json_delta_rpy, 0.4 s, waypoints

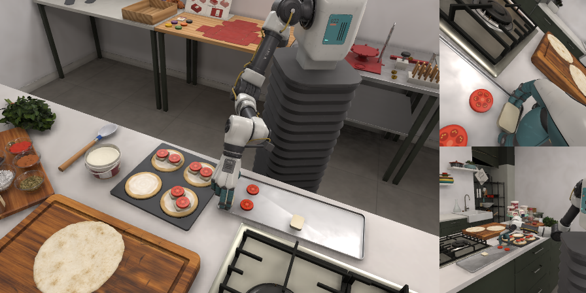R 518 -435 20, 0 0 -100, 92 -39 0, 53, tips 15 13 124, 23 81 125, 7 81 125, -10 40 66, -21 39 59. Base. Camera 1139 -579 758, -76 12 -64, 11 99 6

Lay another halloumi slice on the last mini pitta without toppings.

{"arm": {"position": {"x": 0.2, "y": -0.2, "z": 0.2}, "grip": 0.44, "thumb": {"thumb_x": 0.1, "thumb_y": 3.8, "thumb_z": 0.0}, "index": {"index_x": 0.0, "index_y": -6.2, "index_z": 0.0}, "middle": {"middle_x": 0.0, "middle_y": -7.1, "middle_z": 0.0}, "ring": {"ring_x": -0.1, "ring_y": 0.4, "ring_z": 0.2}, "little": {"little_x": -0.5, "little_y": 0.1, "little_z": 0.2}}, "base": {"forward": 0.1, "left": 0.1, "turn_left": 0.0}}
